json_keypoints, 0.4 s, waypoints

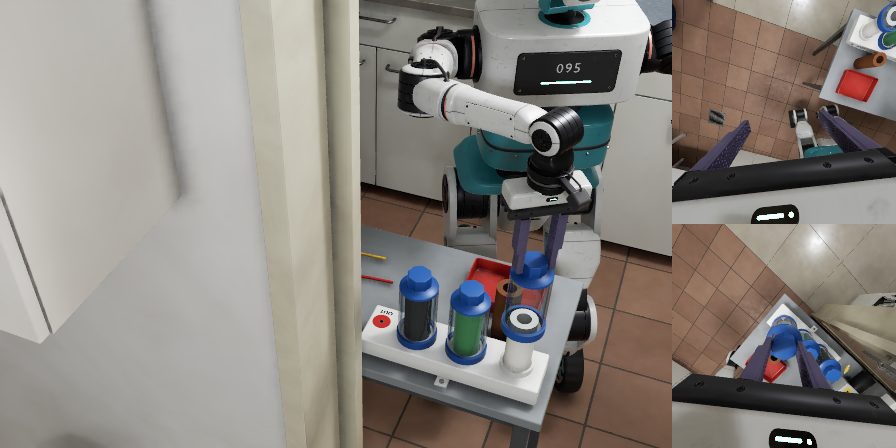R 580 -143 302, 0 0 -100, 14 -99 0, 44. L 373 233 400, 0 0 -100, 0 -100 0, 128. Base. Camera 1590 -475 1248, -77 0 -64, 3 100 -3
{"right": {"points": [580.2, -143.6, 421.7, 575.5, -111.7, 301.8, 584.6, -175.3, 301.7]}, "left": {"points": [373.4, 233.2, 520.1, 373.5, 159.1, 400.2, 373.4, 307.1, 400.0]}, "base": [0.0, 0.0, 0.000]}

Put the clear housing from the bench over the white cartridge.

{"right": {"points": [579.0, -143.3, 343.7, 575.2, -117.7, 223.8, 582.3, -168.0, 223.6]}, "left": {"points": [373.4, 233.0, 520.1, 373.5, 159.0, 400.2, 373.4, 307.0, 400.1]}, "base": [-0.1, 0.0, 0.000]}
